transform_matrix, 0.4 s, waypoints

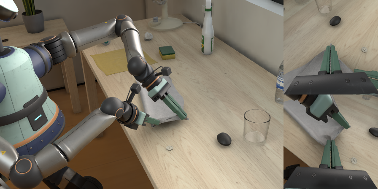R 489 173 49, 21 76 -62, 96 -27 0, 2. L 563 240 49, 71 -1 -70, -1 -100 1, 2. Camera 945 -752 745, -41 76 -50, 90 44 -7
right matrix: 0.166 0.963 0.211 0.489 0.598 -0.268 0.755 0.173 0.784 0.001 -0.621 0.049; gripper: 0.002
left matrix: 0.703 -0.010 0.712 0.563 -0.003 -1.000 -0.011 0.240 0.712 0.005 -0.703 0.049; gripper: 0.002

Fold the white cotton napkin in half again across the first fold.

right matrix: 0.168 0.964 0.207 0.489 0.601 -0.266 0.754 0.173 0.782 -0.002 -0.624 0.055; gripper: 0.000
left matrix: 0.696 -0.015 0.718 0.565 -0.010 -1.000 -0.012 0.241 0.718 0.001 -0.696 0.055; gripper: 0.000
